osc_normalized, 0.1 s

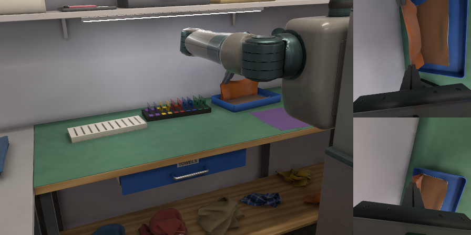R 789 -263 123, 57 5 -82, -82 -8 -57, 2. L 770 -65 123, 58 6 -82, -81 -8 -58, 2. Base. Camera -659 789 534, 87 -35 -34, -39 -92 -4

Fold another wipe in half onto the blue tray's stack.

[-0.026, -0.003, -0.025, 0.000, 0.000, 0.000, 0.93, -0.025, -0.002, -0.025, 0.000, 0.000, 0.000, 0.98, 0.000, 0.000, 0.000]
